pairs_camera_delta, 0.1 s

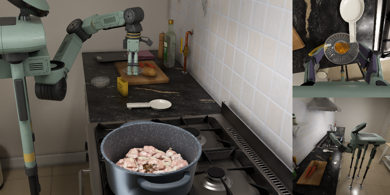R -59 -131 1639, -2 92 39, -2 39 -92, 94. Base. Camera 693, 2 -92 -39

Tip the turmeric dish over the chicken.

position x=+16 y=+16 z=-49 rotation rx=-0.2 ry=+0.1 rz=-0.2 grip=-5 | base forward=+0 left=+0 turn_left=+0.0
